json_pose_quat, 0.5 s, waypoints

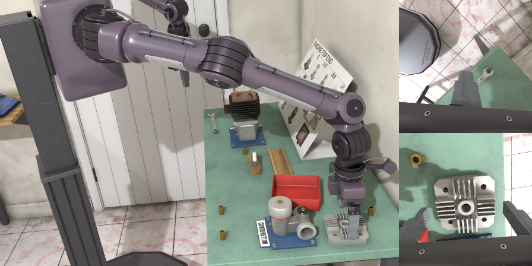R 493 -584 49, 0 0 -100, -47 -88 0, 110. L 425 250 151, 0 0 -100, 97 25 0, 0. Base. Camera -99 -1223 755, 31 83 -47, 91 -41 -11
{"right": {"position": [0.493, -0.584, 0.049], "rotation": [0.000, 0.970, -0.244, -0.002], "gripper": 0.110}, "left": {"position": [0.425, 0.250, 0.151], "rotation": [0.001, -0.611, -0.791, 0.000], "gripper": 0.000}, "base": [0.000, 0.000, 0.000]}

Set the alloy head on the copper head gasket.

{"right": {"position": [0.491, -0.584, 0.016]}}
